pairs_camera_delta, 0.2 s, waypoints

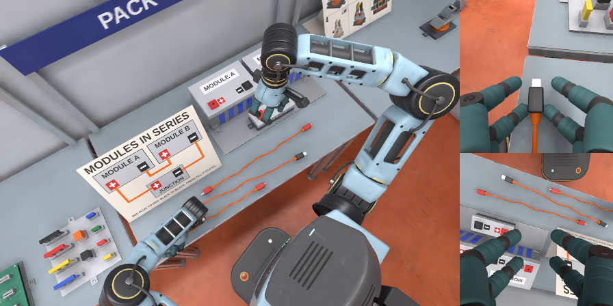R 105 -112 696, 6 38 92, -64 72 -26, 32, tips 19 -24 131, 19 24 131, -19 24 131, -19 -24 131. L -228 330 925, -53 69 50, -62 -71 33, 32, tips 19 24 131, 19 -24 131, -19 -16 130, -19 15 130. Base. Camera 1012, -6 -38 -92

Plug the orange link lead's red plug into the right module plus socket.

R: position x=+0 y=+0 z=+0 rotation rx=+0.0 ry=+0.1 rz=+0.0 grip=+1 thumb thumb_x=+0 thumb_y=+0 thumb_z=+0 index index_x=+0 index_y=+0 index_z=+0 middle middle_x=+0 middle_y=+0 middle_z=+0 ring ring_x=+0 ring_y=+0 ring_z=+0 | L: position x=-16 y=+9 z=-19 rotation rx=+6.2 ry=+1.9 rz=-14.7 grip=+1 thumb thumb_x=+0 thumb_y=+0 thumb_z=+0 index index_x=+0 index_y=+0 index_z=+0 middle middle_x=+0 middle_y=+19 middle_z=-8 ring ring_x=+0 ring_y=-19 ring_z=-9 | base forward=+0 left=+0 turn_left=+0.0
